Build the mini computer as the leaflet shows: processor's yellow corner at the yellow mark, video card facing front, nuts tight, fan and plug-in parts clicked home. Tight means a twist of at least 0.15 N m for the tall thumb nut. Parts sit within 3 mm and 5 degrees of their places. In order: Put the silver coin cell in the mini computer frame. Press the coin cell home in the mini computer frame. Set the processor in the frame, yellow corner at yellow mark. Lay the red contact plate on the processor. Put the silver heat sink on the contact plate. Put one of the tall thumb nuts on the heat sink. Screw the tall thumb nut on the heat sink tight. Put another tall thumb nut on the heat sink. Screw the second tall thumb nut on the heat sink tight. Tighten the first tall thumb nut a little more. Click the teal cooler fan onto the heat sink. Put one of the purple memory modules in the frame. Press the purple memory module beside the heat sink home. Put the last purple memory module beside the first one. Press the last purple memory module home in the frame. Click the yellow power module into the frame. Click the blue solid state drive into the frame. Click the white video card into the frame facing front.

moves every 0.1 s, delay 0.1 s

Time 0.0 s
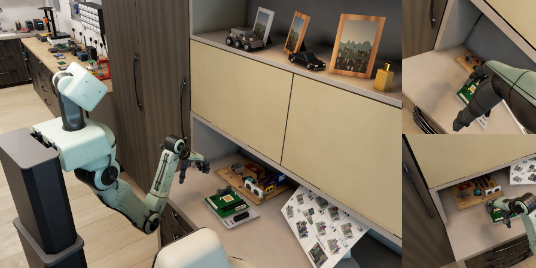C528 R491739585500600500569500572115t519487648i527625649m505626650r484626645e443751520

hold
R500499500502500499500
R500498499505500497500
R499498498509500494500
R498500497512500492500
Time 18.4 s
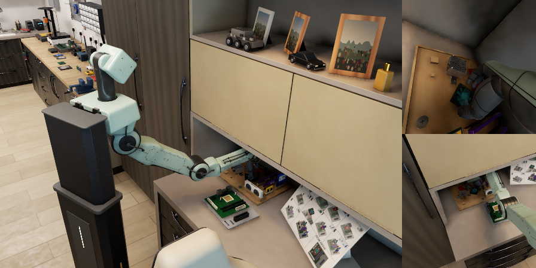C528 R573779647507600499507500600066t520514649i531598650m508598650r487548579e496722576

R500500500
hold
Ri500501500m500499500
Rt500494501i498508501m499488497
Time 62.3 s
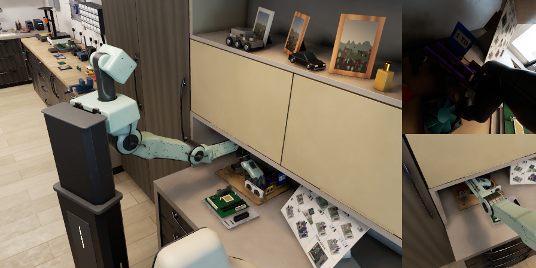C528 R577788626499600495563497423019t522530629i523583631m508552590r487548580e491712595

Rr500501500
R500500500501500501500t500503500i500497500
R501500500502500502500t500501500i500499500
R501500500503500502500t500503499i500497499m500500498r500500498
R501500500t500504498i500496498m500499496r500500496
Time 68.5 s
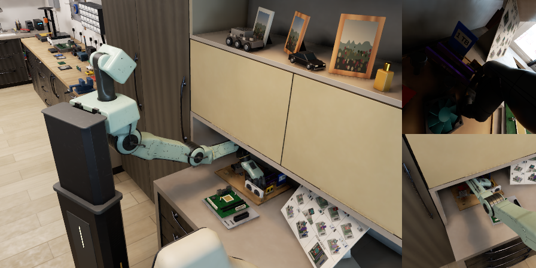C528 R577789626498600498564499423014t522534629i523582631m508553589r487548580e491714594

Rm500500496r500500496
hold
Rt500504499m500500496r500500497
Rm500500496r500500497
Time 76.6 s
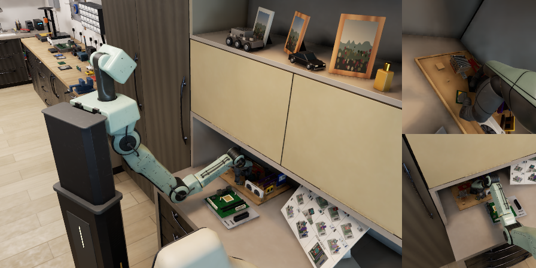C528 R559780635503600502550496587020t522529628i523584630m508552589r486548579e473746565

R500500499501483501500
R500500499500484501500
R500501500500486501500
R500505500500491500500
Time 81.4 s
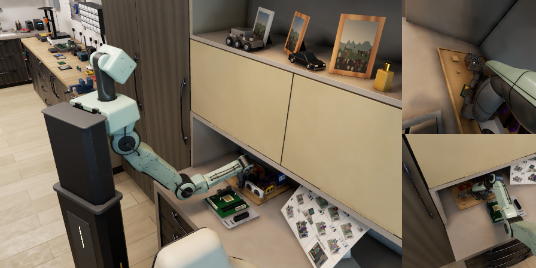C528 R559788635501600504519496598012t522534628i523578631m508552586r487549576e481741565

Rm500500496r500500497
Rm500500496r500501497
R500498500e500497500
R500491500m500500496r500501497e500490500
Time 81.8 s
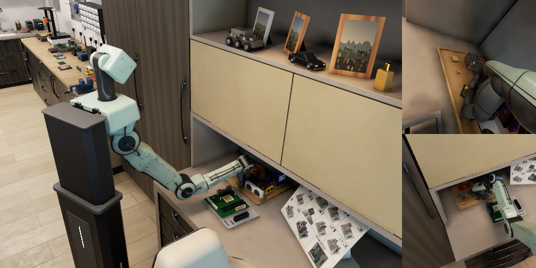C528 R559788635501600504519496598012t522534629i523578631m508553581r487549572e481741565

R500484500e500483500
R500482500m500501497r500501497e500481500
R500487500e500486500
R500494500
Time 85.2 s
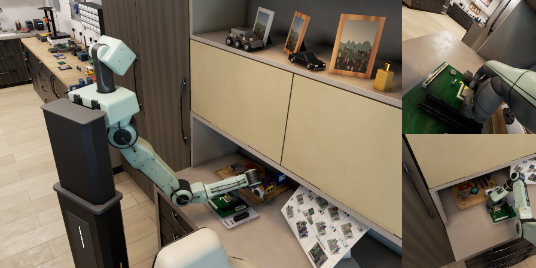C528 R539784598493599510451488586013t522534629i523578630m508554576r487551567e479739550

hold
hold
R500501500t500502499i500498499
Rt500500499i499500500
Rt500499500i500501500
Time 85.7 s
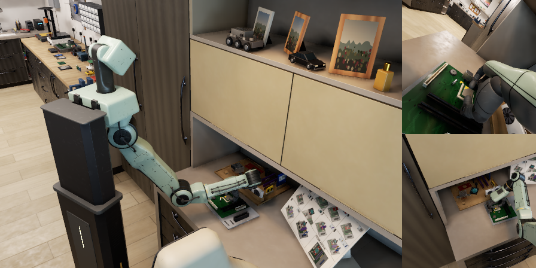C528 R539784598493599510451488586013t522534629i523578630m508554576r487551567e479739550

hold
Rt500498500i500502500
Rt500498500i500503500
Rt500497500i499504500
Rt500497501i499505501
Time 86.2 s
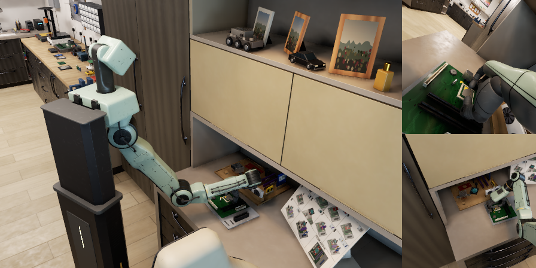C528 R539784598493599510451488586015t522532628i523579630m508554576r487551567e479739550

R499498501
R499493501t500498501
R500489500t500500499m500499503r500499502
R500487500t500501500i500499500m500498508r500499506
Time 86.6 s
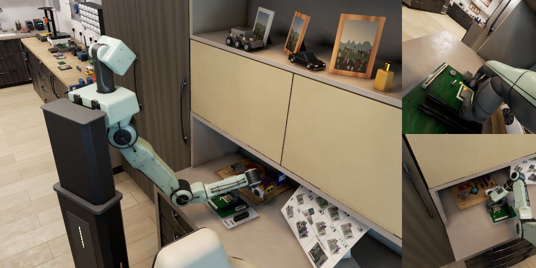C528 R538782598493599510451488586020t522529629i523583631m508554576r487551567e479739550

R500490500t500501500m500498509r500499506
Rt500501500m500499508r500499507
Rm500500505r500499506
Rm500501504r500499505
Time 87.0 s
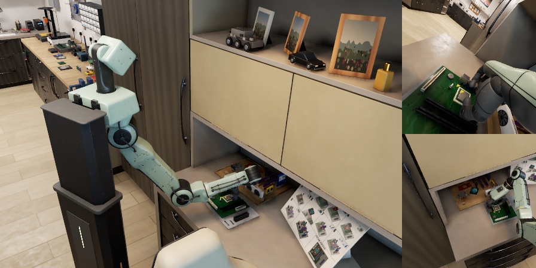C528 R538779598493599510451488586018t522530629i523582631m508552585r487550574e479738550

Rr500499503
hold
hold
Rr500500501
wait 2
R501495502501502498500t500503500i500496500
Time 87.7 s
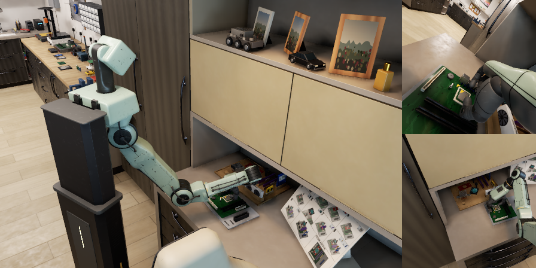C528 R539779598493599510451488586018t522531629i523582631m508553589r487548580e479738550

R502490505502505496500t500505500i501495500
R504487509504509493500i501495500
R506485513505511492500i501495500
R508485517506512492500i500495500
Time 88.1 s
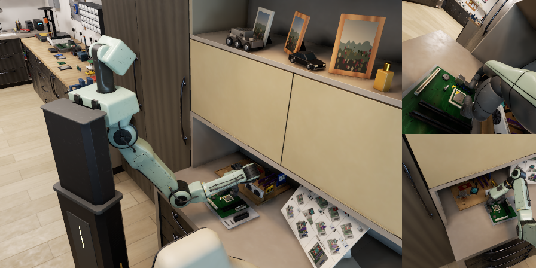C528 R540774601502599514459488590011t522535629i524577631m508553589r487548580e475741549

R510486521506513492500t500501500
R513487523506514492500t500502500
R514488525506514493500t500503500
R515489528506514495500t500500499i500498499r500500499
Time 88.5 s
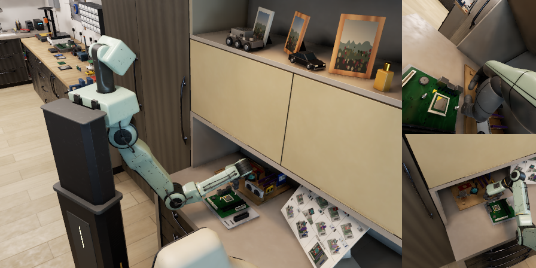C528 R545769609515597520473485595007t522537629i524573631m508553589r487548580e471743549

R517490530506515496500t501502498i501496498m500500497r500500497
R518492531506515497500t500501500i500501500m499500500r499500500
R517493530505515498500i500501500r500500501
R515495526504513499500t500501501i500502501m500500502
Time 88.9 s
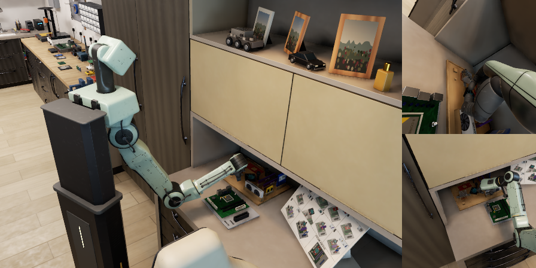C528 R553764622525594523494478597004t523539628i524570630m508553588r486548578e469744553

R511497520504509499500
R506499511502505499500t500501500
hold
hold
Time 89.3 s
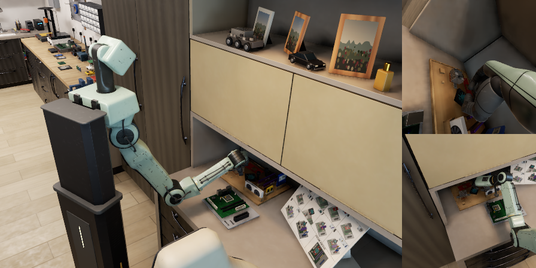C528 R558763631529593523508474596004t523540629i524572631m508553590r487549580e469743556

hold
hold
R500505500e500505500
R500513500e500512500
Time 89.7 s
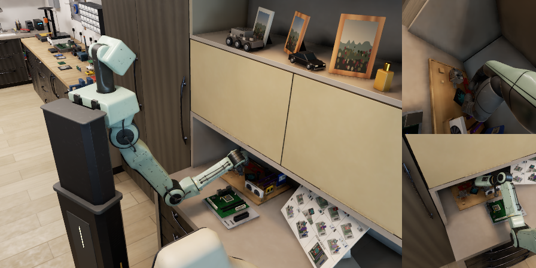C528 R558763631530593523508473596003t523540629i524572631m508553590r487549580e469743556

R500518500e500518500
R500516500e500517500
R500510500e500511500
hold
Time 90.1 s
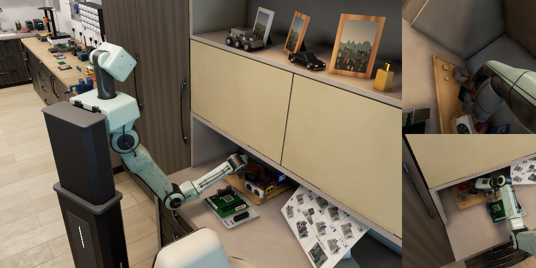C528 R558769631529593523508474596003t523540629i524572631m508553590r487549580e468750556

hold
hold
R500500500
hold
R503500504501502500500
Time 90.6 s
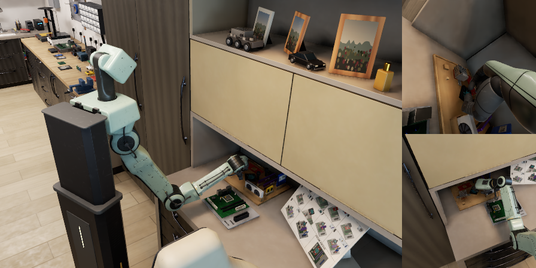C528 R558770631530593523508474596003t523540629i524572631m508553590r487549580e469751556

R507499512502506501500
R512499521502510503500
R517499528503513504500
R519500531503515505500
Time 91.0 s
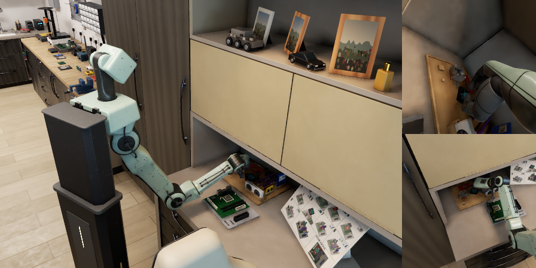C528 R562770637529593522519472594003t523540629i524572631m508553590r487549580e471748560

R520501532502515507500
R519502531501515508500
R518504528500515508500
R517506525499515509500
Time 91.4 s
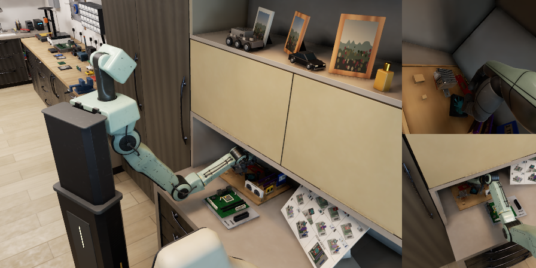C528 R570770649524595519540472588003t522540629i524572631m508553590r487549580e476743567

R515507524499514510500
R514508522499513511500
R513510519498513511500
R511511515497512511500
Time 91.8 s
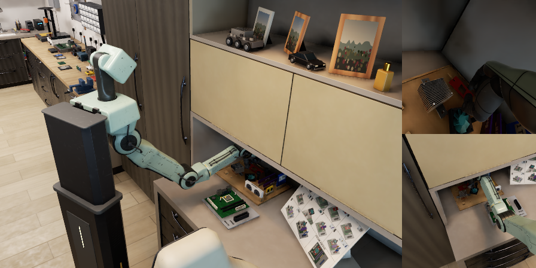C528 R576774659511598514561482577003t522540629i524572631m508553590r487549580e484733577

R509511512497511510500
R506511508497508507500
R503511504498504504500
R501509501
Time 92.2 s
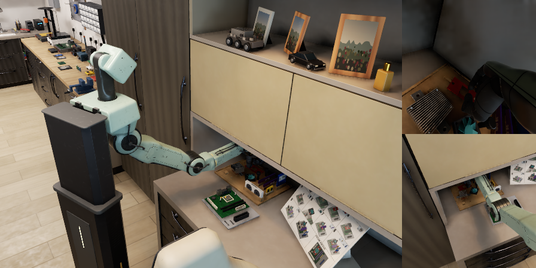C528 R579779664498600509574496567003t522540629i524572631m508553590r487549580e492721586

R500504500500501500500
hold
R499500500
hold
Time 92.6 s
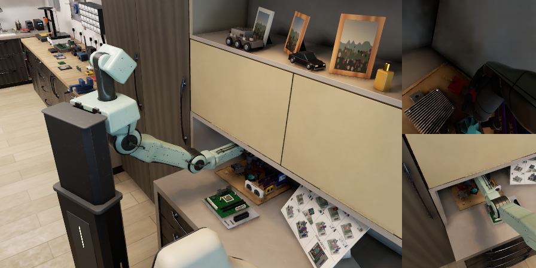C528 R580781665497600508575497566003t522540629i524572631m508553590r487549580e492719586

hold
hold
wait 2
R501508501
R501515501
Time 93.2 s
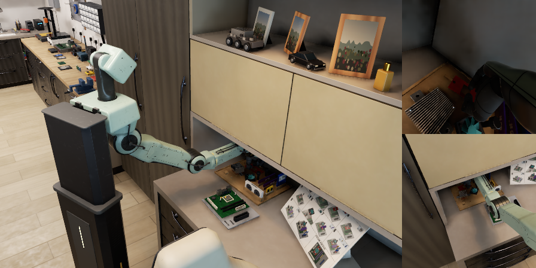C528 R580782665497600508575497566003t522540629i524572631m508553590r487549580e492719586

R500515501500501501500
R500510500
R500505500
hold
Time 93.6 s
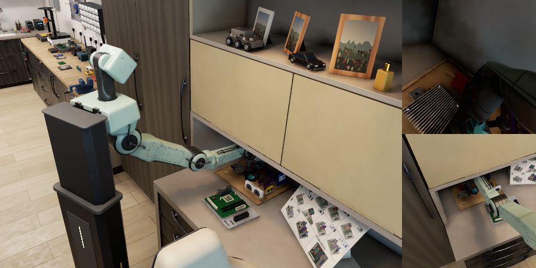C528 R580788665496600508576498565003t522540629i524572631m508553590r487549580e494717587

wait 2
Rt500501500i500498500
Rt500505500i500495500
hold
Ri501495500
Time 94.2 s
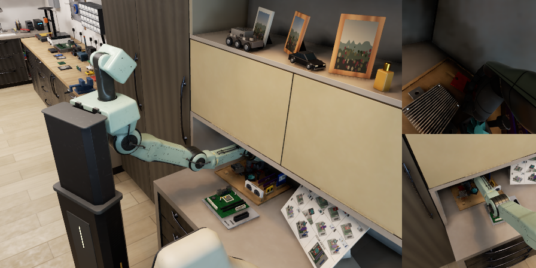C528 R580787665496600508576498565001t523542629i524570631m508553590r487549580e494717587

Rt500499500i500499500
Rt500501499i500498499m500500499
Rt500503497i500496497m500500497r500500497
Rt501505497i501495497m500499496r500500496
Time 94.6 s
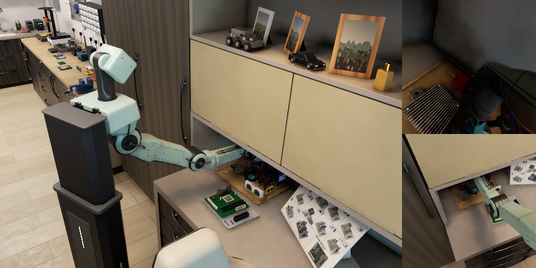C528 R580787665496600508576498565000t522543629i525568631m508553589r487549580e494717587

Rm500500496
Rt501506497i501494497m500500496r500500497
Rm500500496r500500497
Rt501506498m500500496r500500497
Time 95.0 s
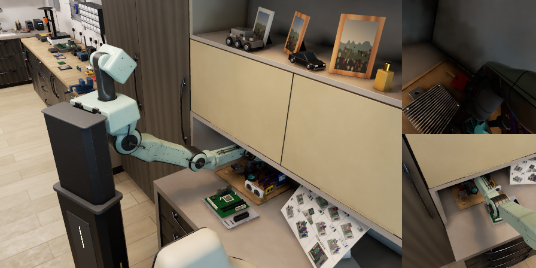C528 R580787665496600508576498565000t522543628i525567631m508553584r487549575e494717587

Rm500500496r500501497
Rm500500496r500501497
R500496500
R500491500500499499500m500501497r500501497
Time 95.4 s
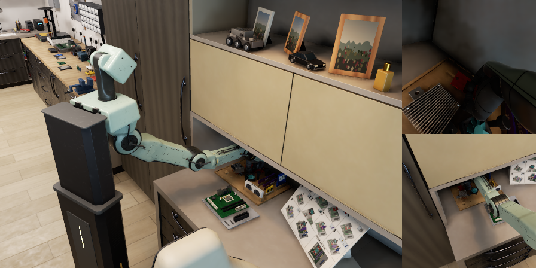C528 R580787665496600508576498565000t523543629i525567631m508553579r487549571e494717587

R498481497501498498500
R496474494501497497500
R493474489501495495500r500501499
R491479485502493493500
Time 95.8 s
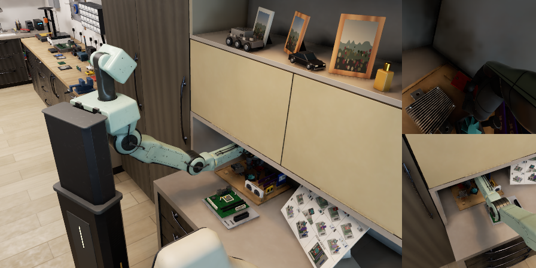C528 R579780664499600509574495567000t523543629i525567631m508554576r487550568e491722585

R489483482502492491500
R487485479502490490500
R485488475502487489500
R484492472501486489500
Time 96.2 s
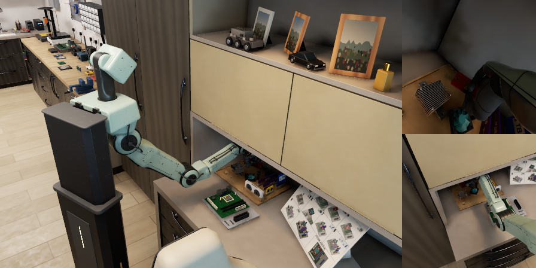C528 R575772657512599512563483575000t523543629i525567631m508554576r487551568e482735576

R484495471501486489500
R483497470500486489500
R483499468499485490500
R482502467498484492500
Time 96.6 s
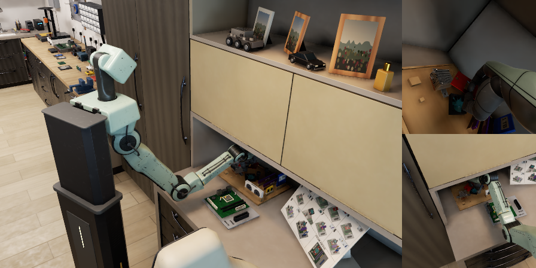C528 R568768644526595518542472586000t523543629i525567631m508554576r487551568e473746565

R482504467498484493500
R482506466497484494500
R483507467496484495500
R485507472496486497500
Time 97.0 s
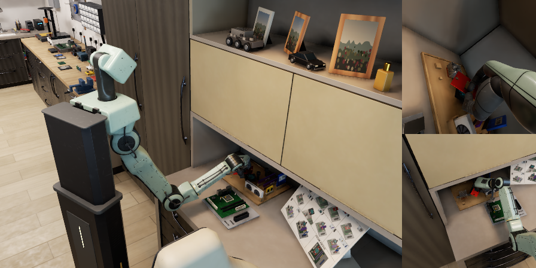C528 R559770628533592522514472595000t522543629i525567631m508554576r487551568e465752554

R489506478496490499500
R495504488498495500500
hold
hold
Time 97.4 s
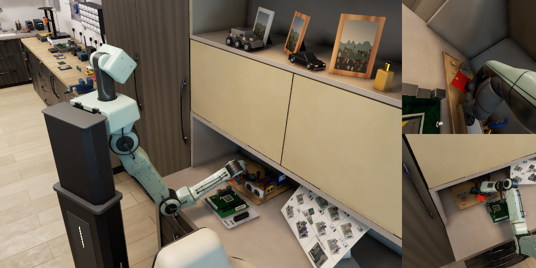C528 R555771621533592523502475597000t522543629i525567631m508554576r487551568e464753551

R500500500499500501500
hold
hold
R500499500
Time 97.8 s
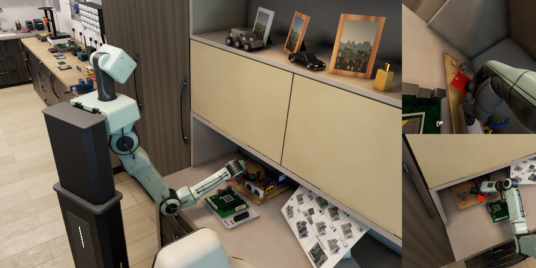C528 R555772621532592522502476597000t522543629i525567631m508554576r487551568e465753552

R500495500e500495500
R500487500e500487500
R500479500e500481500
R500475500e501479500
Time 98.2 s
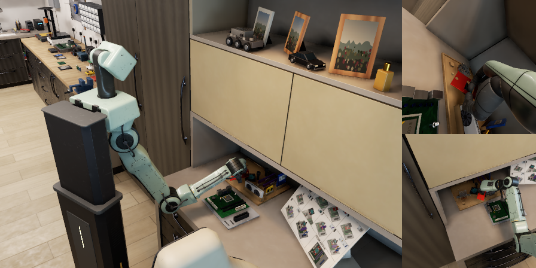C528 R555768621532592522502476597000t522543629i525567631m508554576r487551568e465750552

R500475500e501479500
R500479500e500480500
R500485500e498481499
Re498488499
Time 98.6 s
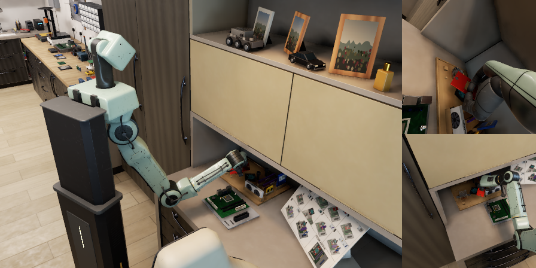C528 R555757621532592522502476597000t522543629i525567631m508554576r487551568e465741552

hold
hold
hold
hold
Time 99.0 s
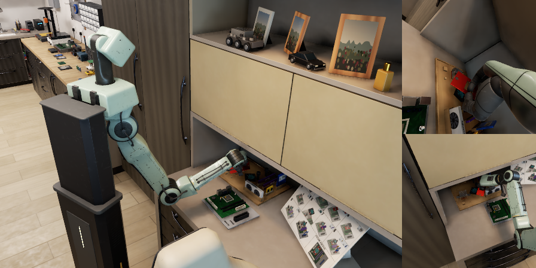C528 R555757621532592522502476597000t522543629i525567631m508554576r487551568e465738552

R496501492499496499500
R492503484497492499500
R488507477496489501500
R486510473495486502500
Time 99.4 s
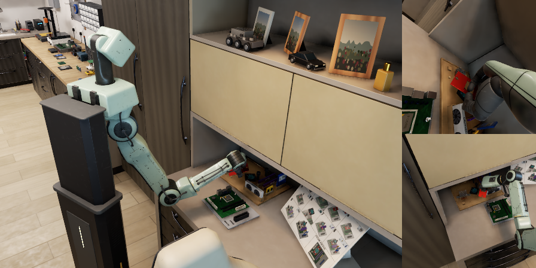C528 R552758615530593522491480598000t522543629i525567631m508554576r487551568e465739549

R486513472493485504500
R487513473492485505500
R488514475492486507500
R490515476492486508500
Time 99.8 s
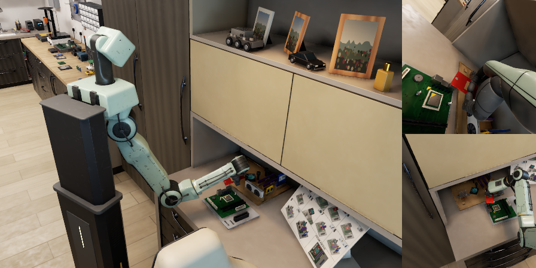C528 R547764604522596519473487596000t522543629i525567631m508554576r487551568e467738547

R491516479492487509500
R493516483492488509500
R495516487492489509500
R496515490492491508500
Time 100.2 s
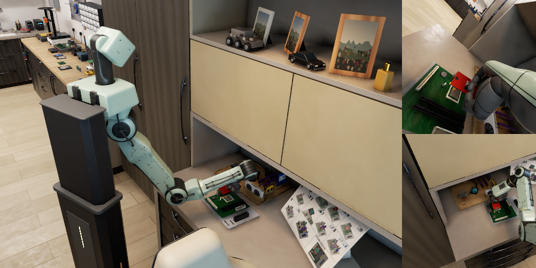C528 R542771595506599511457493590000t522543629i525567631m508554576r487551568e473735547

R498513495495494506500
R499511498497497503500
R499506499
hold
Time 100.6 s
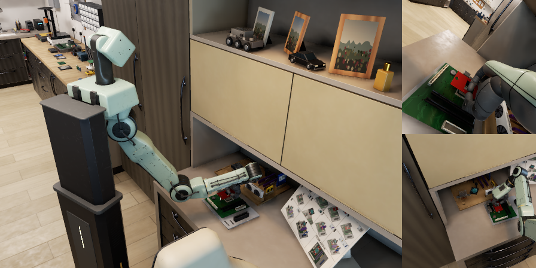C528 R541777593498600504450496587000t522543629i525567631m508554576r487551568e478731549

R500500500500500500500
hold
hold
hold
hold
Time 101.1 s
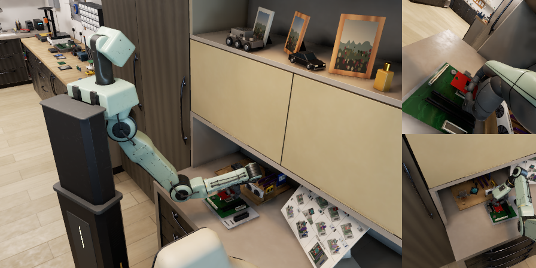C528 R541777593498600504450496587000t522543629i525567631m508554576r487551568e478731549

hold
R500504501497500501500
R500509501494501501500
R500512501495501500500
R500513501
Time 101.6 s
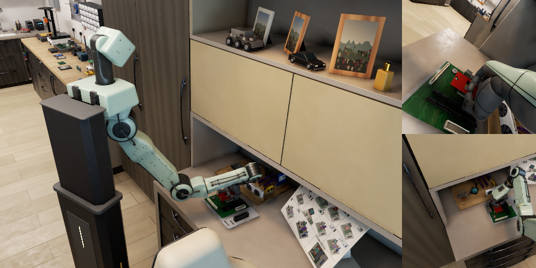C528 R541780593498600499451500587000t522543629i525567631m508554576r487551568e479731550

R500510500
R500507500
hold
hold
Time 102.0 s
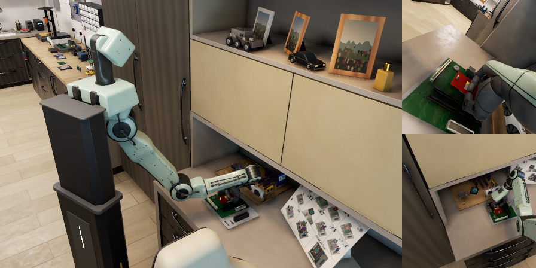C528 R541784593498600498451501587000t522543629i525567631m508554576r487551568e479731550

hold
Rt500503498i500498499
Rt500500499i500499500
Rt500499500i500501500
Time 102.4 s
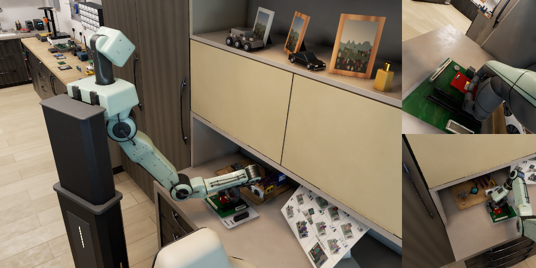C528 R541784593498600498451501587000t522543629i524567631m508554576r487551568e478731550

R500500500
Rt500498501i500502500
Rt500497500i499504500m500499506r500498505
Rt500498500m500498509r500499506
